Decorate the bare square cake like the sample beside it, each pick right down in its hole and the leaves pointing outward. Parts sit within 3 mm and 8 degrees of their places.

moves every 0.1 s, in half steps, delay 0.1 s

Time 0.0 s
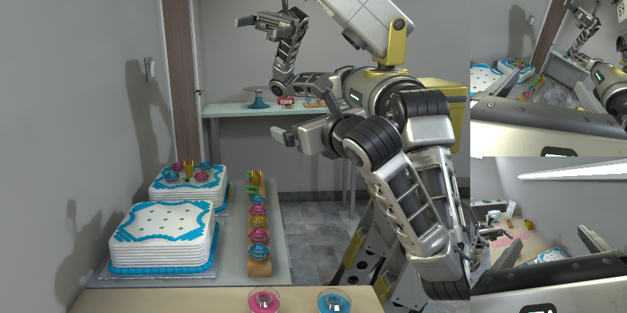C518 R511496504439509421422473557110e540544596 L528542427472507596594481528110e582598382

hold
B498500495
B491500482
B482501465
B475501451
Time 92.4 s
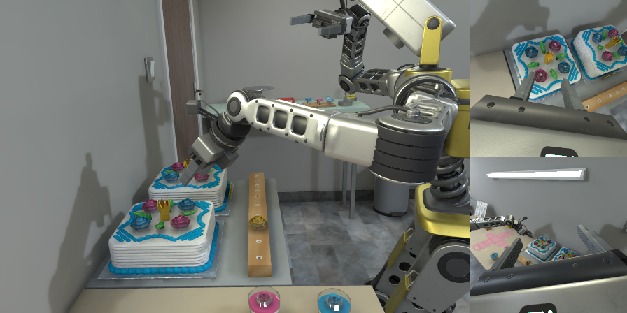C518 R547496528416509447447473580110e606544605 L471572440444574537556500583052e552539369

hold
hold
hold
hold
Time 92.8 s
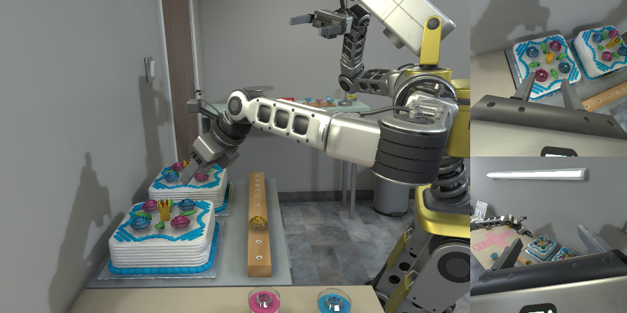C518 R547496528416509447447473580110e606544605 L471572440444574537555500583052e553539369

hold
hold
hold
hold
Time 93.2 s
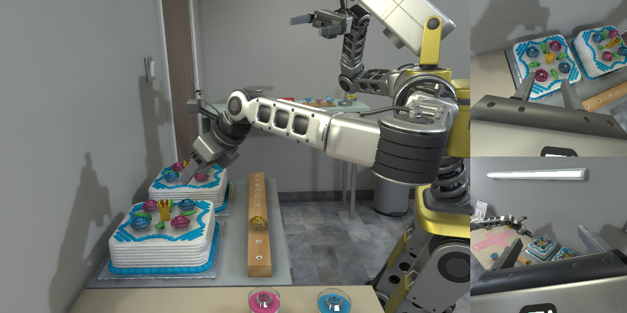C518 R547496528416509447447473580110e606544605 L471572440444574537555500583052e553539369

done
